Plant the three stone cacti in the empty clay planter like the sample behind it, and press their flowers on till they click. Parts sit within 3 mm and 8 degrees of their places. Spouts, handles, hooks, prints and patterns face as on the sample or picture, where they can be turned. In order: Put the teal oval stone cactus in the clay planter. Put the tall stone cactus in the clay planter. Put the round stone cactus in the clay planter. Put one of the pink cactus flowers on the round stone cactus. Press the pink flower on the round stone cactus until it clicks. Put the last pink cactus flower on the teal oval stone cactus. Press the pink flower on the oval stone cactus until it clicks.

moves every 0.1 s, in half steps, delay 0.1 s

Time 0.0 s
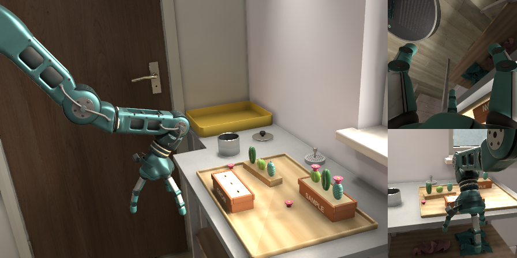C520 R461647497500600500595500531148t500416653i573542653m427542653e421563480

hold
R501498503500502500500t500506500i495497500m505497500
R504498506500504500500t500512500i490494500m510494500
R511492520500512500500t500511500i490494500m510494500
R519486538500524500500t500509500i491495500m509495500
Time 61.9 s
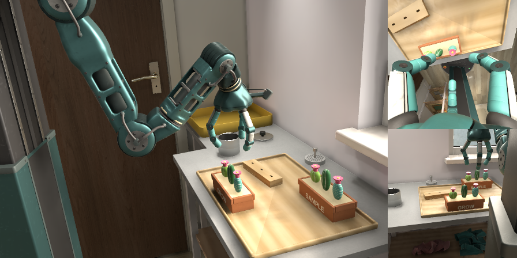C520 R517600488500600499452500412075t500454653i540523653m460523653e456582467

hold
hold
hold
hold
hold
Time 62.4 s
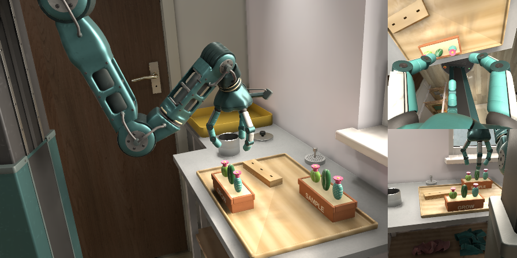C520 R517600488500600499452500412075t500454653i540523653m460523653e456582467

done
